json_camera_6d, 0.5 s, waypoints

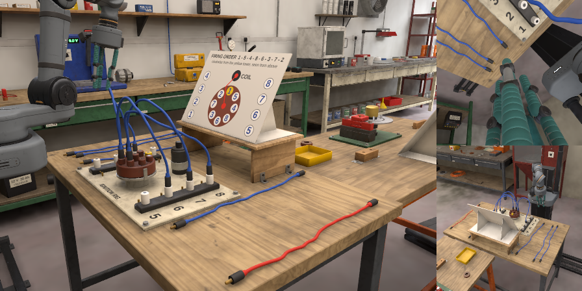R -419 -216 1287, -17 97 16, 53 23 -82, 36. Base. Camera 446, -1 -96 -29
{"arm": {"position": [-0.419, -0.216, 1.287], "rotation": [0.830, 0.055, 0.555, 0.530, 0.230, -0.816], "gripper": 0.036}, "base": [0.000, 0.000, 0.000]}

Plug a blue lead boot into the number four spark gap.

{"arm": {"position": [-0.448, -0.155, 1.347], "rotation": [0.301, 0.081, 0.950, 0.894, 0.324, -0.311], "gripper": 0.036}, "base": [0.000, -0.001, 0.000]}
